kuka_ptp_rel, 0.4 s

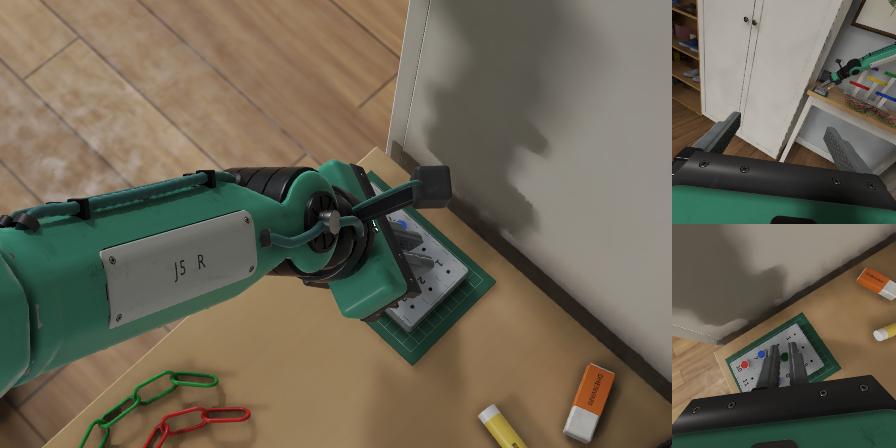R joints -1 75 -41 79 38 -17 -122, 461 -708 44, 54 -22 -82, -38 -92 -1, 12. L joints -12 11 -7 104 89 -60 103, 455 74 154, 37 -92 -15, -91 -39 13, 110. Torso joints 830. Camera 154 -887 886, 31 26 -91, 70 -71 3

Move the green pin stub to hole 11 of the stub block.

R: PTP_REL {A1 -2.96, A2 -0.01, A3 3.27, A4 3.89, A5 -5.36, A6 -2.89, A7 5.06}
R: GRIP(9.0)
